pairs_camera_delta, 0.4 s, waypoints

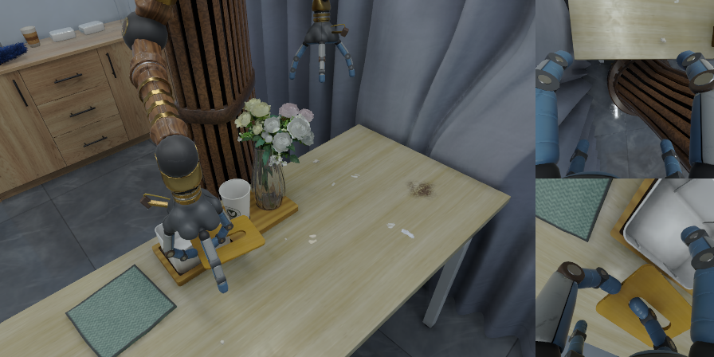R -156 175 884, 6 77 63, 86 -36 36, 25, tips 0 -21 162, 115 0 177, 0 24 163, -115 0 177. L 201 -390 1377, 6 92 38, -13 38 -91, 195, tips 0 110 179, 110 0 179, 0 -110 179, -110 0 179. Base. Camera 806, -6 -77 -63

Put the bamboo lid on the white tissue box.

R: position x=-91 y=-30 z=+31 rotation rx=+0.0 ry=-3.4 rz=-2.8 grip=-15 thumb thumb_x=+0 thumb_y=+7 thumb_z=-5 index index_x=+0 index_y=+0 index_z=+0 middle middle_x=-1 middle_y=-15 middle_z=-11 ring ring_x=+0 ring_y=+0 ring_z=+0 | L: position x=+0 y=+0 z=+0 | base forward=+0 left=+0 turn_left=+0.0
